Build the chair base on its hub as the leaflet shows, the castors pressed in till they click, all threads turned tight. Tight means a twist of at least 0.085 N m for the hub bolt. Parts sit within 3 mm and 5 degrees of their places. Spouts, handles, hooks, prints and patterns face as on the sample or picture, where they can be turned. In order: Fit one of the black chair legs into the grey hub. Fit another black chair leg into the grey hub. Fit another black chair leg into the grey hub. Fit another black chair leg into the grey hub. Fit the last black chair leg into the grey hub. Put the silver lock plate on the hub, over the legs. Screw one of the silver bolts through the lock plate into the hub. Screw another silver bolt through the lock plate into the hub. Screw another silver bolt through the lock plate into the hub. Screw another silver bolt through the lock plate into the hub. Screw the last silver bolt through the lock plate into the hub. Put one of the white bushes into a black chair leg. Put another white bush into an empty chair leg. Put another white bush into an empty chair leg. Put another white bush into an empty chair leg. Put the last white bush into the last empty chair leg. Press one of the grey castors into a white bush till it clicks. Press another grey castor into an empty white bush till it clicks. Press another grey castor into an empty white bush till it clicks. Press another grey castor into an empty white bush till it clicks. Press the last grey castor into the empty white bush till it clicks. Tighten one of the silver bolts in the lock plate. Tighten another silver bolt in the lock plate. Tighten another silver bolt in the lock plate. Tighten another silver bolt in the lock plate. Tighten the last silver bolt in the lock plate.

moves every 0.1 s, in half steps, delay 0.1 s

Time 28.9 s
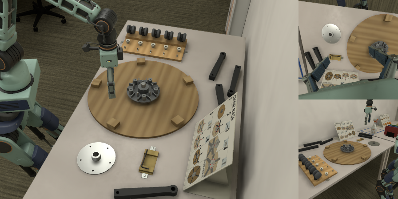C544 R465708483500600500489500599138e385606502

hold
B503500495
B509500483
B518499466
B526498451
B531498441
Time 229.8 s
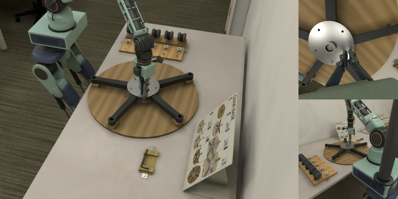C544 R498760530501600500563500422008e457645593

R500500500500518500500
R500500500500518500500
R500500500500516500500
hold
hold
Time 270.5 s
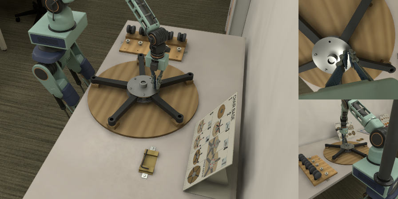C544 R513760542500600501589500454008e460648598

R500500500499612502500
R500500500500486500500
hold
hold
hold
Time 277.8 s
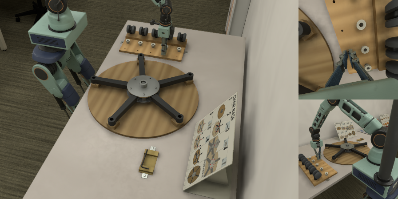C544 R527773630501600500526500597009e462642631

hold
hold
hold
R500486500
R500470500
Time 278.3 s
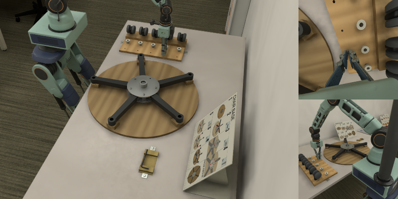C544 R527772630501600500526500597008e462642631

R499450494499496502500
R497436486499486502500
R489428465502466501500
R483432444502448501500e465458462
R480448433502440501500e469468455
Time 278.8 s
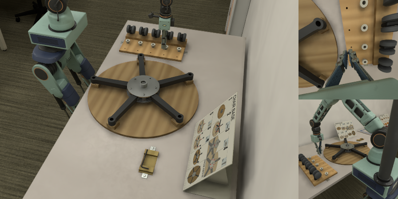C544 R525757625501600500508500600008e457634628

R479468432499436502500
R477484431499434502500
R479490432500434500500
R480496431500434500500
R480498431499434502500
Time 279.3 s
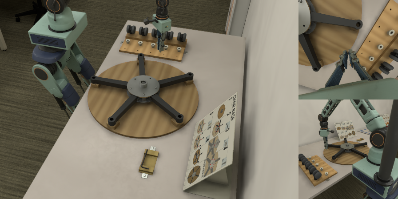C544 R520750606500600500449500586008e449628614

R479500432499434502500
R479500432500434500500
R480500431500434500500
R479500432500434500500
R477502431500434500500
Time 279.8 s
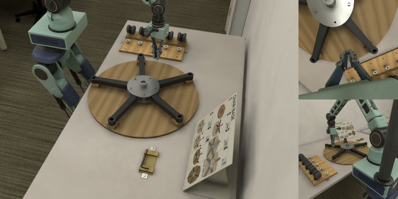C544 R514750587500600500408500540008e445628601

R477502431500434500500
R480504431500434500500
R480506433500434500500
R481512436500438500500
R484514443500446500500
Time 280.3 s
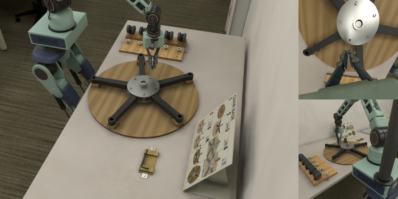C544 R508751569500600500402500479008e439630587

R487518457500458500500
R489522472498472499500
R496514488498486499500
R499506497
hold
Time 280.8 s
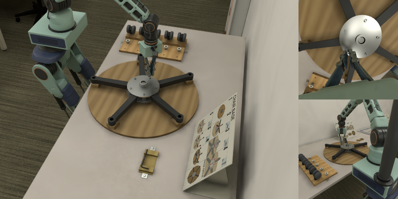C544 R506755560501600500412500452008e436633579

hold
hold
R500500500
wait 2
R500502500
R502506501502500501500
R502510501
R500512500
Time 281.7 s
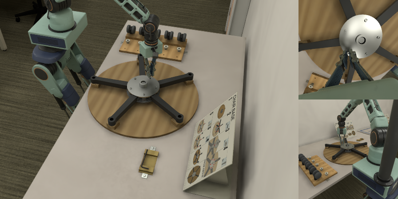C544 R506756560500600500412500452008e437634579

R500512500
R499512502
R500512500
R500510500
R500510500
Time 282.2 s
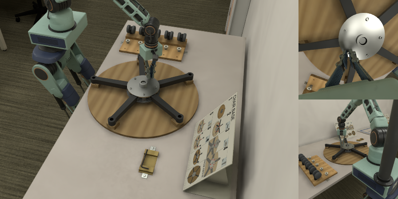C544 R506759560500600500412500452008e438636578

R500510500
R500508500
R500500500
hold
hold
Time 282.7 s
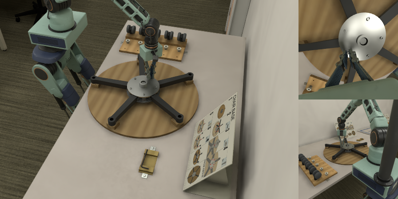C544 R506760560500600500412500452008e439636578

hold
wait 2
R499500502500534500500
R499500502500570500500
R499500502500594500500
R499500502500606500500
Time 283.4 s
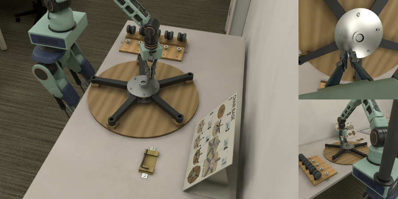C544 R506760560500600500401500485008e440636580

R499500502499608502500
R499500502499610502500
R499500502500610500500
R499500502500612500500
R499500502499608502500
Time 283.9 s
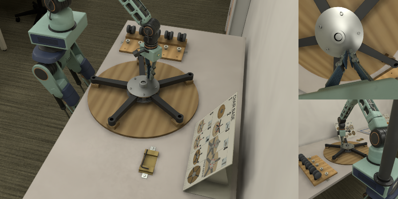C544 R506760560501600500437500578008e444634588

R501500503499610502500
R501500503500610500500
R499500502500610500500
R499500502502612501500
R501500503502610501500
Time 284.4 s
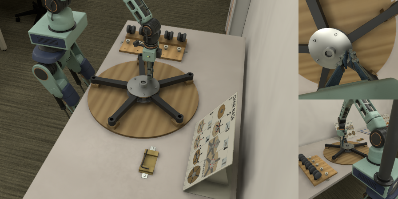C544 R506760560501600500535500594008e449634597

R501500503500610500500
R501500503499612502500
R501500503499610502500
R501500503500610500500
R501500503500610500500
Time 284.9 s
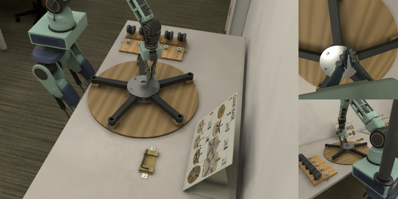C544 R506760560500600500599500516008e454635605

R501500503500610500500e522516537
R501500503500610500500
R501500503500610500500
R501500503502610501500
R501500503502608501500
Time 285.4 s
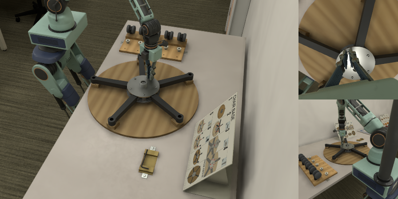C544 R506760560501600500563500423008e459639615

R501500503499598502500
R501500503499584502510
R501500503500550500507
hold
hold
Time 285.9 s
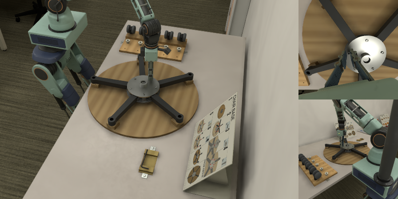C544 R506760561501600500498500400015e463643621

R498500499500494500500
R498500499500464500500
R498498499500430500500
R501498498500408500500
R500498500500394500500
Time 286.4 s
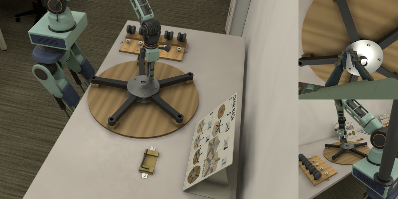C544 R506760560501600500533500406015e461642619

R500498500500390500500
R500496500500390500500
R500498500500390500500e485488474
R500498500500390500500
R500500500500388500500
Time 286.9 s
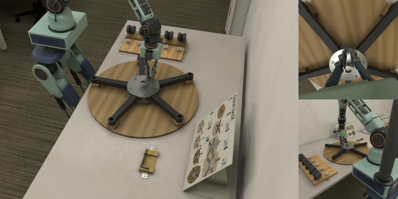C544 R506760560500600500598500480015e457637611

R501498498500390500500
R500500500502390501500
R500500500502390501500
R500500500501390498500
R500498500501388498500
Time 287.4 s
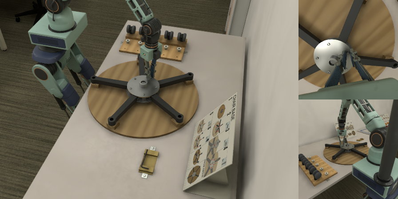C544 R506760560500600500566500575015e452635602

R498500499500390500500
R500502500500390500500
R500500500500390500500
R498500499500390500500
R500500500500390500500
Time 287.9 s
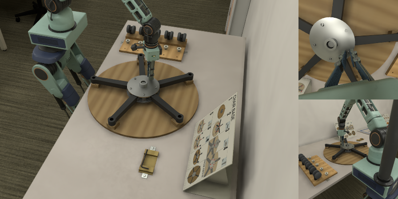C544 R506759560500600500468500595015e447633593

R500500500502390501500
R500500500502390501500
R500502500501390498500
R500500500501390498500
R500500500500392500500
